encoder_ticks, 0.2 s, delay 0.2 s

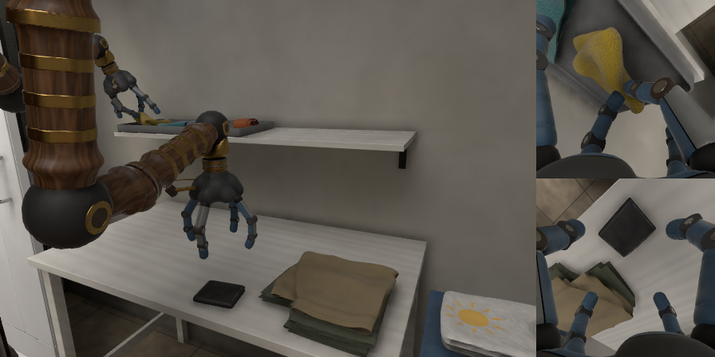R joints 51 -11 -60 110 -10 -104 -1, 477 -115 169, 0 0 -100, 99 13 0, 140, tips 0 -80 179, 80 0 179, 0 80 179, -80 0 179. L joints 41 46 -24 76 32 -93 -13, 854 533 452, 44 -11 -89, -89 2 -45, 4, tips 0 9 178, 115 0 177, 1 -14 178, -116 0 177. Torso joints 644. Base. Camera -216 -629 545, 85 45 -25, 46 -89 -3
2626,1922,1368,3304,1938,860,2033,140,0,-80,179,80,0,179,0,80,179,-80,0,179,2512,2574,1769,2909,2412,989,1899,4,0,9,178,115,0,177,1,-14,178,-116,0,177,644,0,0,2048

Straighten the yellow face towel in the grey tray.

2626,1922,1368,3304,1938,860,2033,140,0,-80,179,80,0,179,0,80,179,-79,0,179,2516,2563,1775,2906,2405,978,1922,0,0,4,175,115,0,177,0,-5,173,-116,0,177,644,0,0,2048
